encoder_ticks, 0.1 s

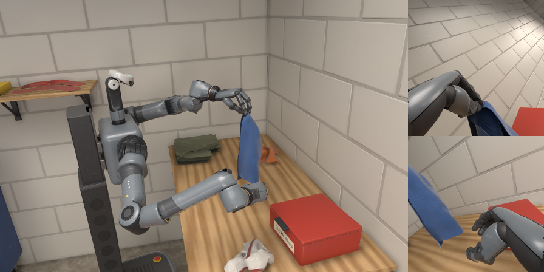R joints -22 61 50 97 118 -76 17, 430 -524 209, 19 83 -52, 98 -21 2, 39, tips 17 19 124, 26 74 125, 6 75 124, -15 74 121. L joints 105 5 -57 78 34 -54 63, 497 -377 462, 45 -50 -74, -50 55 -67, 0, tips 14 -40 124, 23 -45 123, 6 -53 126, -13 -48 121. Torso joints 567. Base. Camera -79 -1425 844, 33 87 -37, 92 -38 -6
1799,2740,2614,3153,3392,1182,2241,39,17,19,124,26,74,125,6,75,124,-15,74,121,3247,2109,1397,2939,2430,1430,2769,0,14,-40,124,23,-45,123,6,-53,126,-13,-48,121,567,0,0,2048

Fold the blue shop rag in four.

1735,2671,2648,3235,3390,1245,2294,33,17,20,123,26,72,125,6,73,124,-15,72,121,3248,2108,1397,2938,2430,1430,2769,0,24,-82,100,21,-25,111,6,-37,118,-13,-48,121,566,0,0,2048
